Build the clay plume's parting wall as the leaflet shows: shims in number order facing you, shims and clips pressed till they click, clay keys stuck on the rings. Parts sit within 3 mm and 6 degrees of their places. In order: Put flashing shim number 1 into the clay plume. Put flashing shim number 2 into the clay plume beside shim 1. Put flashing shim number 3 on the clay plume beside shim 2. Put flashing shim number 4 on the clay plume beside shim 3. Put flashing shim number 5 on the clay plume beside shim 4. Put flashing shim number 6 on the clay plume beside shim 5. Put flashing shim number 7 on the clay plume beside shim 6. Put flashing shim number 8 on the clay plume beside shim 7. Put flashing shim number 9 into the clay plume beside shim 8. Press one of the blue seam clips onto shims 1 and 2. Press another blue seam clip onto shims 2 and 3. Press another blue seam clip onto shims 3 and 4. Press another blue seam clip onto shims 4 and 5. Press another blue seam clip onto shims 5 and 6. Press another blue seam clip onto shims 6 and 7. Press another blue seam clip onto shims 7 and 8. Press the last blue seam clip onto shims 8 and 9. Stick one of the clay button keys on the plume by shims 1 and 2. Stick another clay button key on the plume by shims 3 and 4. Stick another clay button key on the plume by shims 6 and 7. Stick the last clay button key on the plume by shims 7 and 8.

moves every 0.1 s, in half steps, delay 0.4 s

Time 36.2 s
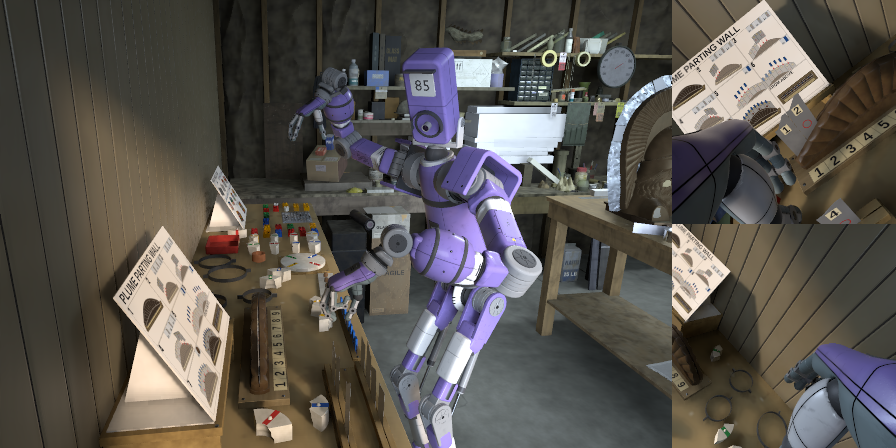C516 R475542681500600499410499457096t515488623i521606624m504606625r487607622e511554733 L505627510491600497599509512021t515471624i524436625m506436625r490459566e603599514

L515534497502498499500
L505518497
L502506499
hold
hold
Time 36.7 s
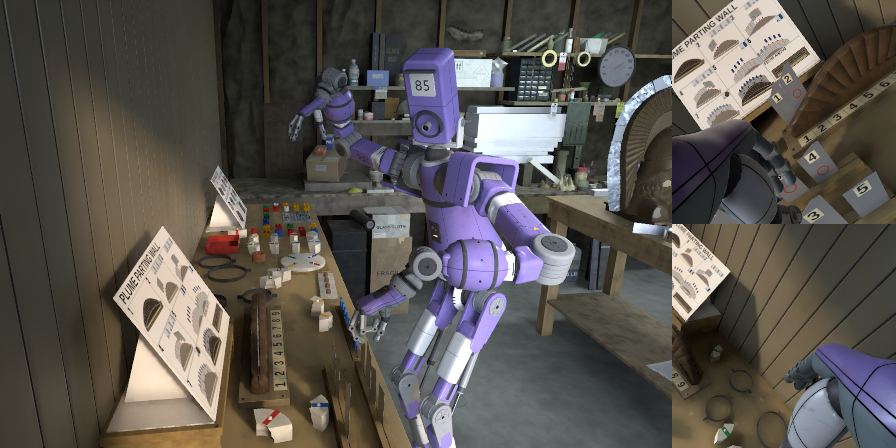C516 R475542682500600499410499457096t515488623i521606624m504606625r487607622e511554733 L519639508491600499599509514021t515471624i524436625m506436625r490459566e622591514

L499516506t500497500i499502500m500502500
L499532513t500495500i499504500m500504500
L499540510t500495500i500504500
L500538504t500496500i500504500m500504500
L501530502t500496500i500504500m500504500
L500520500t500496500i500504500m500504500
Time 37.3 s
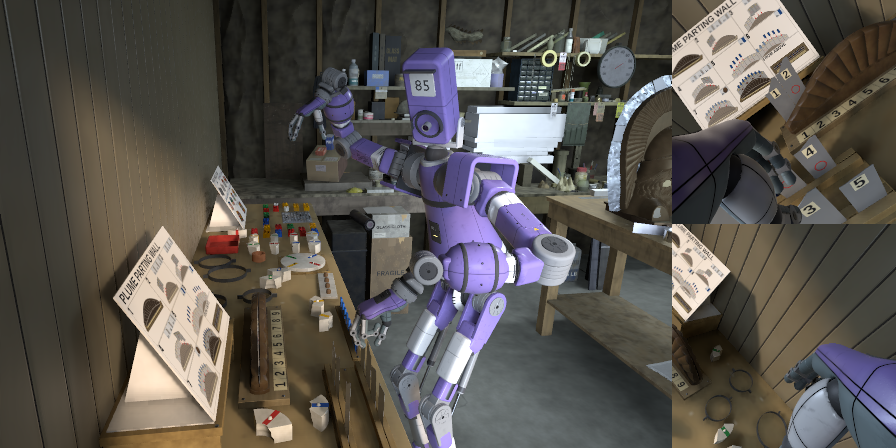C516 R475542681500600499410499457096t515488623i521606624m504606625r487607622e511554733 L520642508492600499599508515020t515471624i524436625m506436625r490459566e622593515

L500512500t500496500i500505500m500504500
Lt500496500i500505500m500504500
Lt500496500i500505500m500504500
Lt500496500i500504500m500504500
Lt501492497i499504498m500503498
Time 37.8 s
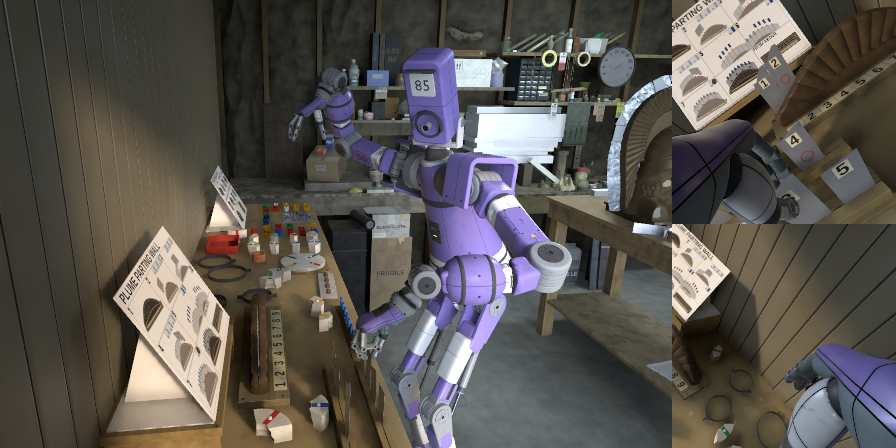C516 R475542681500600499410499457096t515488623i521606624m504606625r487607622e511554733 L520651509492600499599508515006t515464624i524443625m506443625r490459566e622597517

L500498500t502482492i498508496m499506496r500500497
L500488500t503475488i497511494m499509494
L500472500t503477489r500500497
L500456500i496512495m499510495r500500497
L500442500
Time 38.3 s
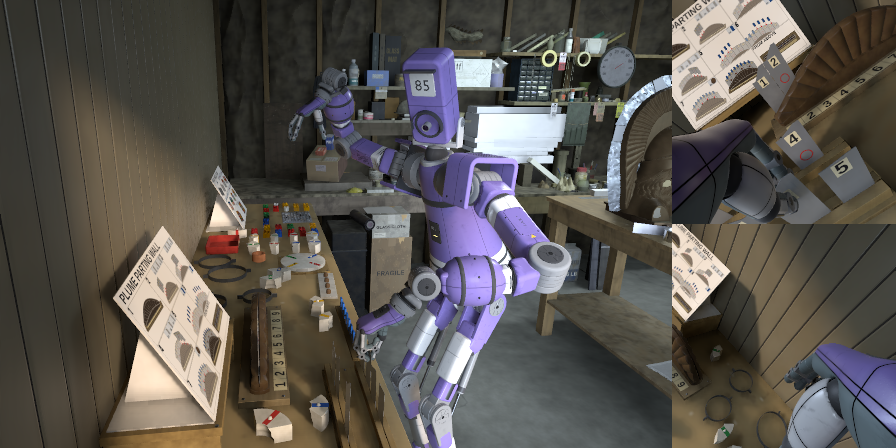C516 R475542681500600499410499457096t515488623i521606624m504606625r487607622e511554733 L520651509492600499599508515000t515460625i524448626m506447625r490459566e622598517

L497426502r500500497
L492416503
L483410506t503478490i498513494r500499497
L471412514
L455418522
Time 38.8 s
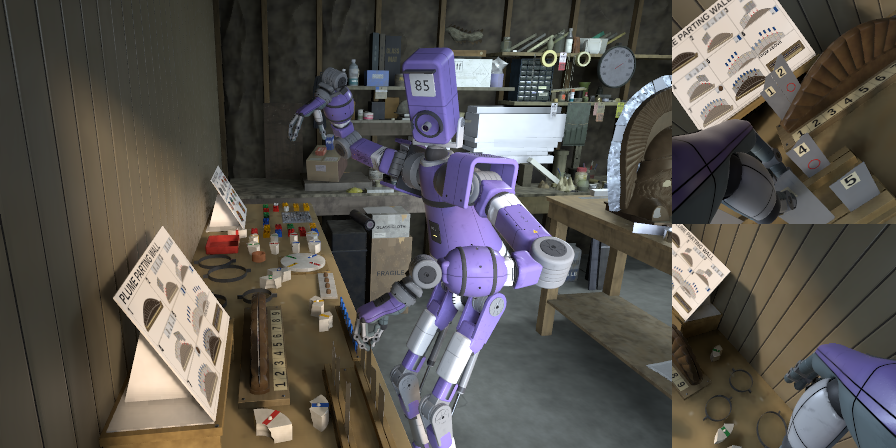C516 R475542681500600499410499457096t515488623i521606624m504606625r487607622e511554733 L520642509492600499599509515000t515458623i523447625m505447624r490459561e622593515

L440428529r500499498
L427446535
L419460541
L413474542
L411484543
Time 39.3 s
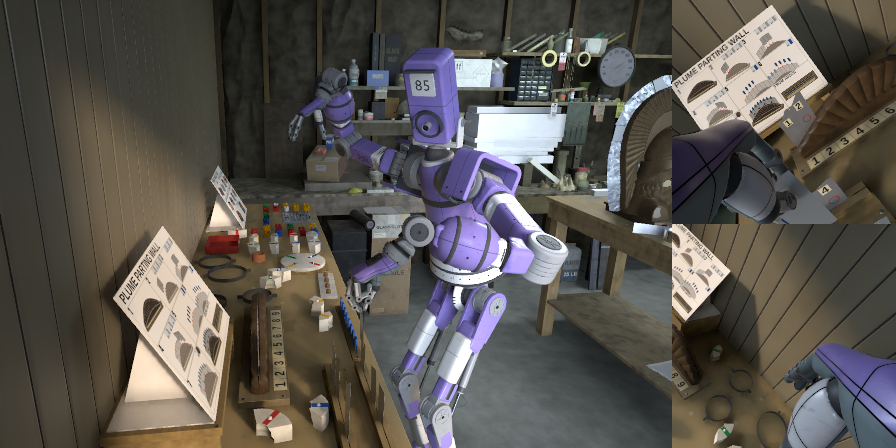C516 R475542681500600499410499457096t515488623i521606624m504606625r487607622e511554733 L513618512492600499599509515000t515458624i524448625m505447624r490458557e613591512

L410492542498502501500
L409498540
L407506537
L408514531
L410522523
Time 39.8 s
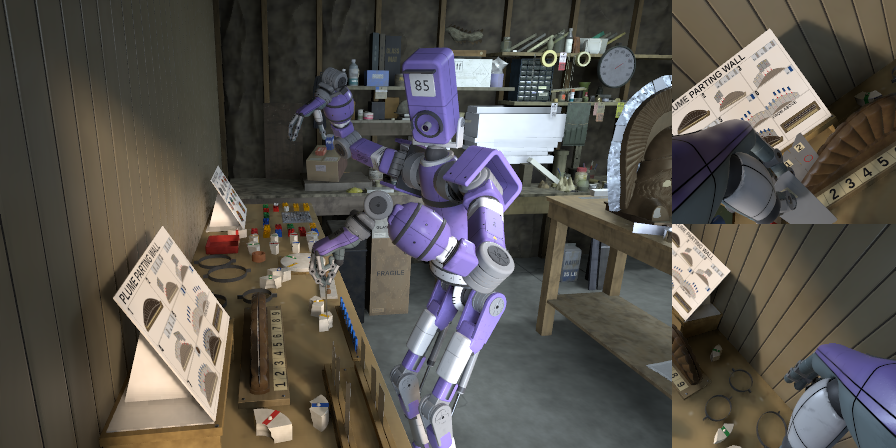C516 R475542681500600499410499457096t515488623i521606624m504606625r487607622e511554733 L491608523492600499599508515000t515458624i524449625m505447624r490457556e584597515

L413528516
L423532510
L438534500
L455532496
L471524492
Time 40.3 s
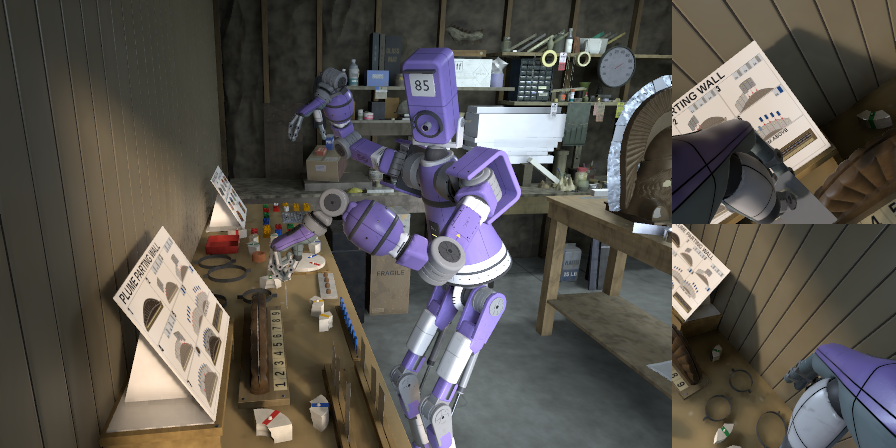C516 R475542681500600499410499457096t515488623i521606624m504606625r487607622e511554733 L468610532492600499599508514000t515458624i524449625m505447624r490457556e560597525

L487514494
hold
L500502500
hold
L500502500500498500500
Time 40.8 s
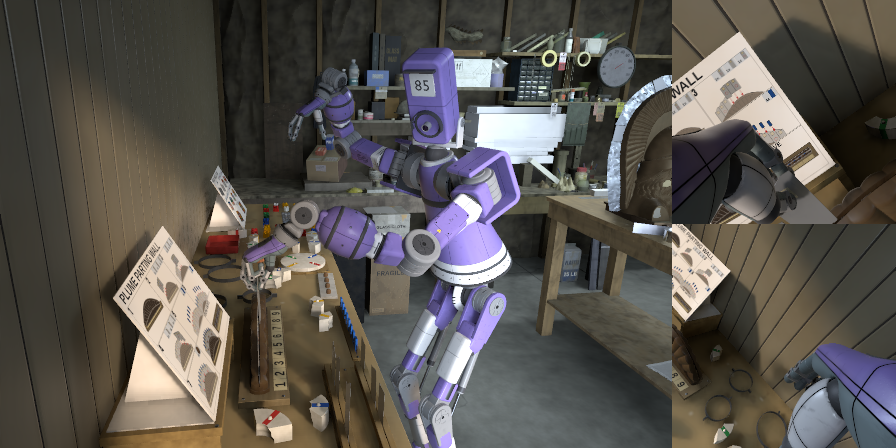C516 R475542681500600499410499457096t515488623i521606624m504606625r487607622e511554733 L450619534492600499599508514000t515458624i524449625m505447624r490457556e549595533

L502504499499496503500
L503508498499494503500
L503510498500492504500i496513494m500511494
L503508501499492506500
L502510499
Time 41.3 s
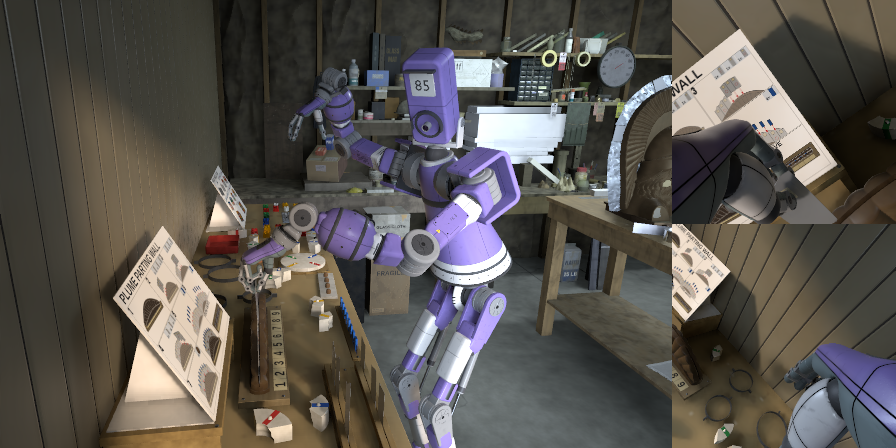C516 R475542681500600499410499457096t515488623i521606624m504606625r487607622e511554733 L450619534491600499599509515000t515458624i524449625m505447624r490457556e549596534

L500512500
L500510500
L500510500
L502510499
L502510499
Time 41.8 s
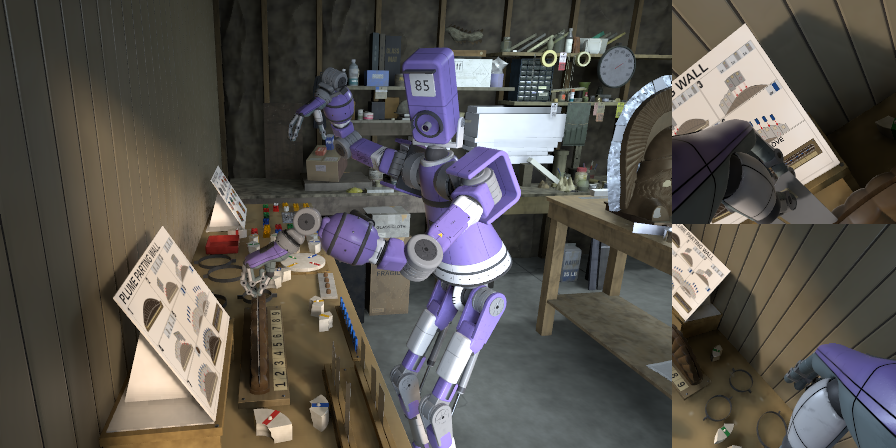C516 R475542681500600499410499457096t515488623i521606624m504606625r487607622e511554733 L450622533488599498597512520000t515458624i525449625m505447624r490457556e551599533

L499510498
L499510498
L500510500i495514494
L500510500
L500510500
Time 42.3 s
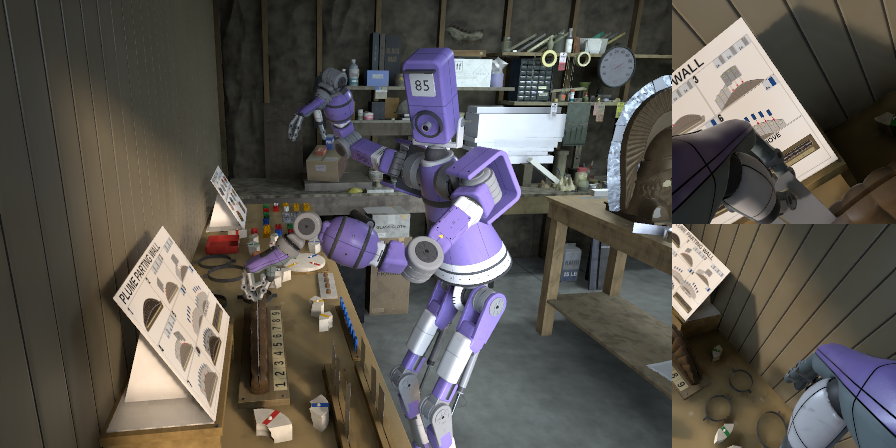C516 R475542681500600499410499457096t515488623i521606624m504606625r487607622e511554733 L450625533488599497597512520000t515458624i525449625m505447624r490457556e552600534

L500514500i492514493
L500500500500500500500
hold
hold
Lt503476489i492515492m501509495
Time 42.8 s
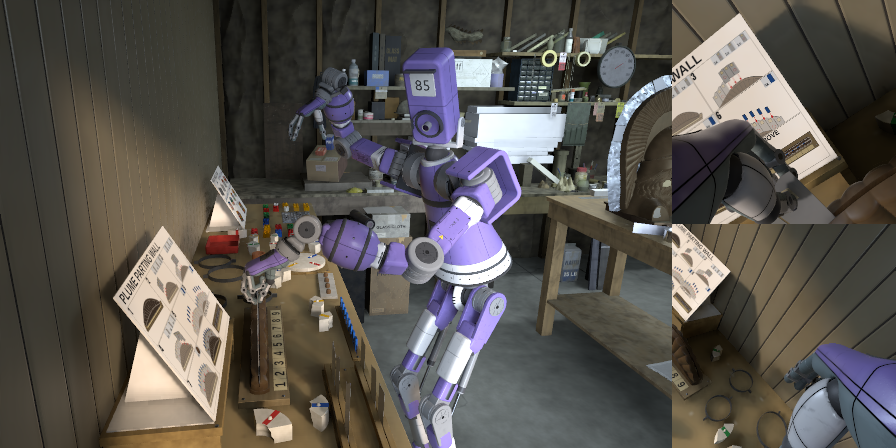C516 R475542682500600499410499457096t515488623i521606624m504606625r487607622e511554733 L450626533488599497597513520000t515459624i527450625m505448624r490457556e552601534

hold
Li494514492
L500500500t504476489i497513494m499507496
L500496500502500499500
L500492500i499512494
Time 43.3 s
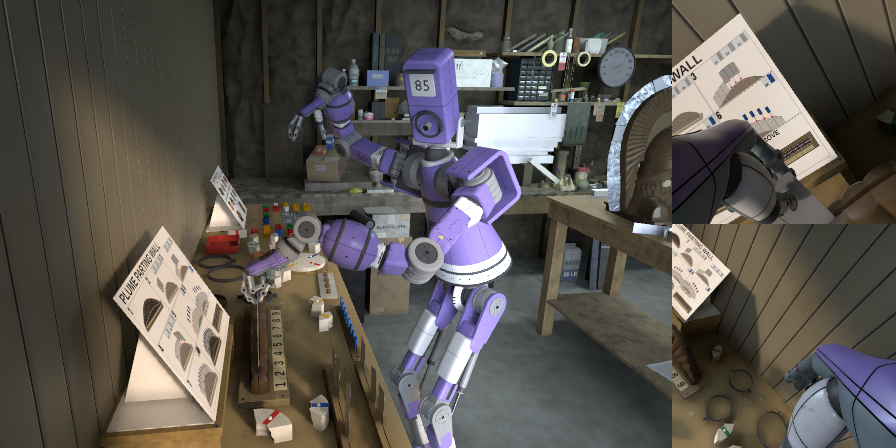C516 R475542681500600499410499457096t515488623i521606624m504606625r487607622e511554733 L450626533488599497597513520000t515459624i526450625m505448624r490457556e552601534

L500490500
L500490500
L500490500t504477490i495514493m498509496
L500490500
L500490500
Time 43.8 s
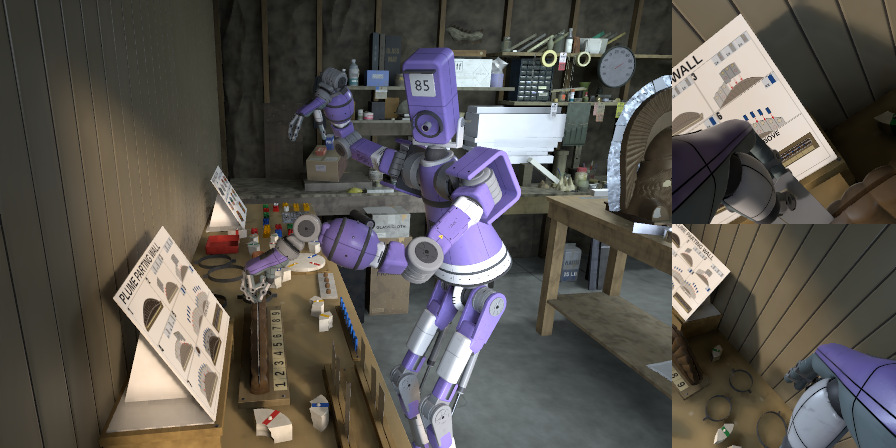C516 R475542681500600499410499457096t515488623i521606624m504606625r487607622e511554733 L450625533488599498597512520000t514459624i524449625m507447624r490457556e552600534

L500490500t505478490i498513494m499510495
L500490500
L500490500
L500490500i495514493m499510494
L501492502
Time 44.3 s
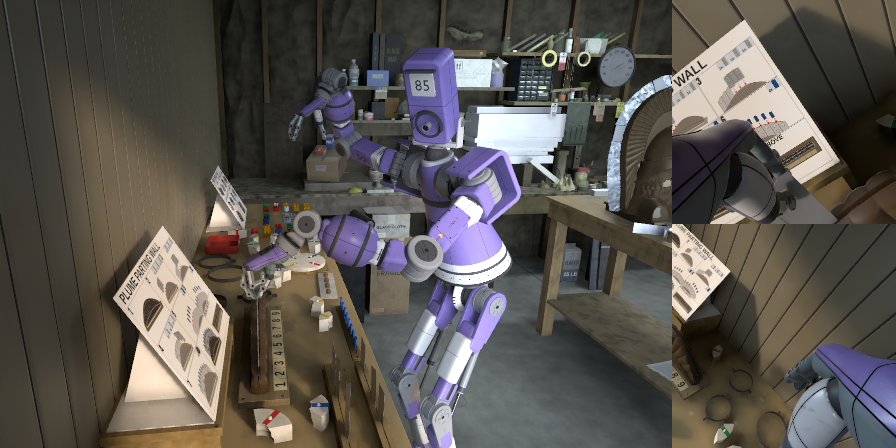C516 R475542681500600499410499457096t515488623i521606624m504606625r487607622e511554733 L450623533488599498597512520000t514458624i522449625m506447625r490457556e551599534

L499494506i498513494
L497498507t506477490i503511496m499509496
L499500506
Lt504477490i498514494
hold
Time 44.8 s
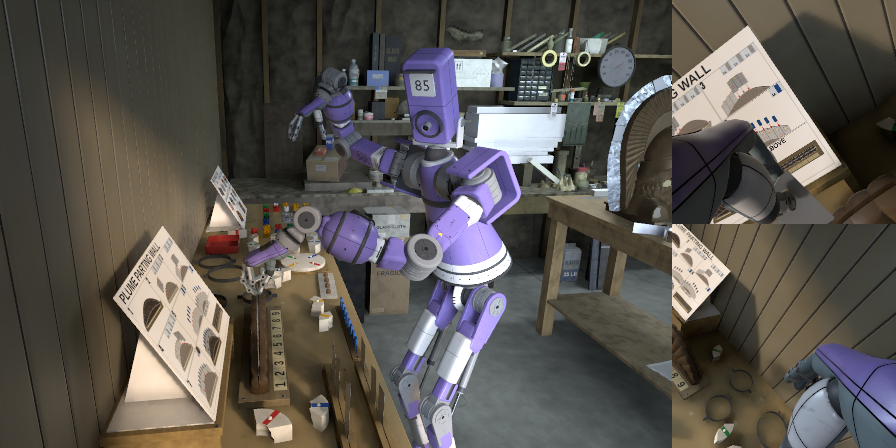C516 R475542681500600499410499457096t515488623i521606624m504606625r487607622e511554733 L450620533488599498597512520000t514459624i517448624m506448624r490457556e551598533

hold
L500502500499502498500
L501504497501508497500
L501506494501512497500
L501508494502510499500
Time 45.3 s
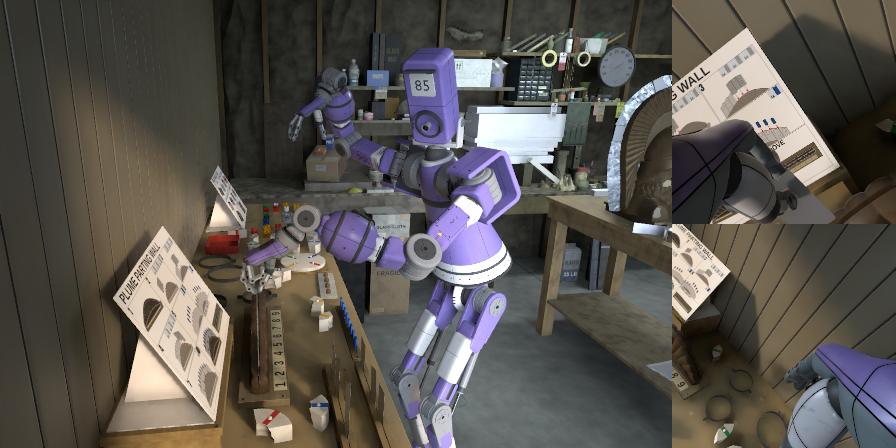C516 R475542681500600499410499457096t515488623i521606624m504606625r487607622e511554733 L450620534488599498597512520000t515458624i521448625m506448625r490457556e550598534

L501510497502504499500t503478490i500513494m499509495
L502510499
L500510500
L502510499
L502512499
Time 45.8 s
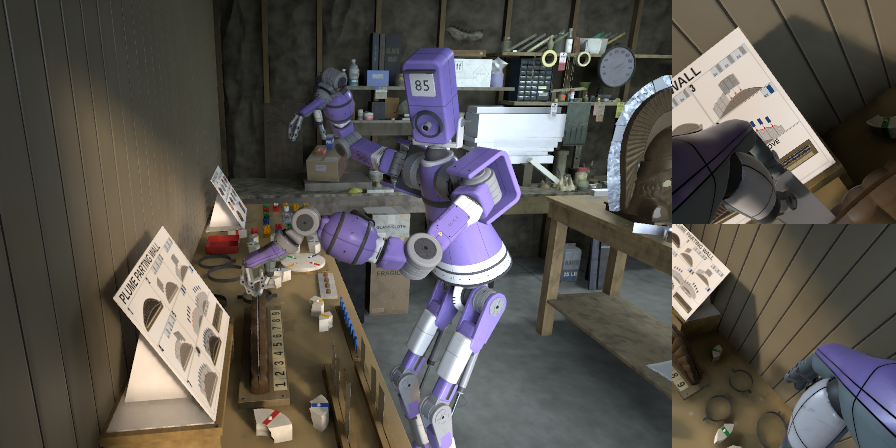C516 R475542681500600499410499457096t515488623i521606624m504606625r487607622e511554733 L450622533490599499599510513000t515458624i521448625m506448625r490457556e550598533

L499510498
L499512498
L500512500
L500512500
L502512499
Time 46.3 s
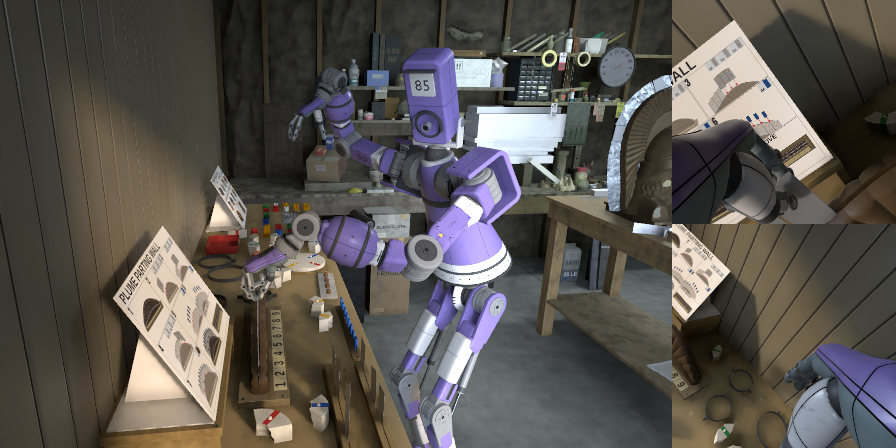C516 R475542681500600499410499457096t515488623i521606624m504606625r487607622e511554733 L451624533490600499599510514000t516459624i524449625m505448625r490457556e551599534

L502516499t501477490i496513494
L500500500
hold
hold
hold
